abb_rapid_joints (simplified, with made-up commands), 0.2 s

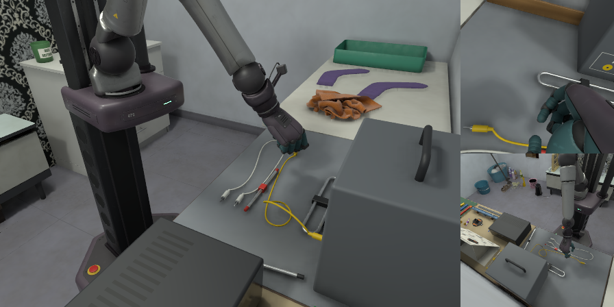R joints -3 40 23 113 67 -3 -46, 478 247 77, -23 36 -90, 97 10 -21, 9, tips 17 30 106, 18 65 108, 6 44 74, -10 40 66, -21 39 59. Torso joints 660. Base. Camera 899 -424 522, -59 62 -52, 73 69 -2
MoveAbsJ [-3.4,40.2,22.9,113.3,67.1,-2.7,-46.2], v10, fine, tool0;
g_MoveTo 9.1;
Set_thumb [17.2,29.9,106.1];
Set_index [17.6,64.6,107.5];
Set_middle [6.4,43.5,74.0];
Set_ring [-9.8,40.1,66.0];
Set_little [-21.1,38.7,59.1];
Set_torso [659.7];
Set_base [0.0,0.0,0.0];

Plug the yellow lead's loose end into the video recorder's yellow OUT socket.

MoveAbsJ [2.0,48.0,39.1,115.1,52.2,-19.4,-45.9], v400, fine, tool0;
g_MoveTo 9.0;
Set_thumb [16.6,29.7,106.2];
Set_index [17.8,65.0,107.5];
Set_middle [6.4,43.6,73.9];
Set_ring [-9.8,40.2,66.1];
Set_little [-20.8,38.8,58.7];
Set_base [-0.1,0.0,0.0];
